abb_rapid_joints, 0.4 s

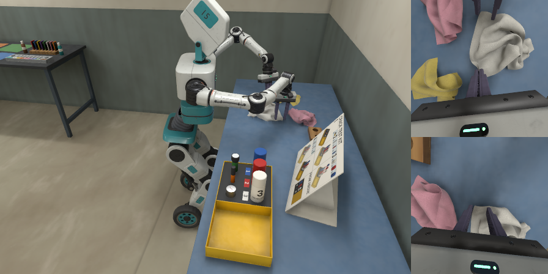R joints 86 13 -80 70 -95 95 -34, 539 -46 25, -1 5 -100, -100 0 1, 42. L joints 121 38 -125 101 -65 57 -11, 494 140 50, 12 -23 -97, -89 -46 0, 2. Torso joints 279. Base. Camera 187 -1520 888, -6 82 -57, 100 6 -1
T_ROB_R: MoveAbsJ [86.0,13.5,-79.5,69.8,-95.0,95.3,-34.4], vmax, fine, tool0;
T_ROB_R: g_MoveTo 41.8;
T_ROB_L: MoveAbsJ [121.2,37.6,-125.0,101.5,-65.0,57.4,-11.0], vmax, fine, tool0;
T_ROB_L: g_MoveTo 2.1;
Set_torso [278.7];
Set_base [0.0,0.0,0.0];

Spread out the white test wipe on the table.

T_ROB_R: MoveAbsJ [85.1,13.4,-80.1,69.7,-95.7,94.2,-34.5], vmax, fine, tool0;
T_ROB_R: g_MoveTo 38.8;
T_ROB_L: MoveAbsJ [121.2,37.6,-125.0,101.5,-65.0,57.3,-11.1], vmax, fine, tool0;
T_ROB_L: g_MoveTo 2.3;
Set_base [-0.2,0.0,0.0];
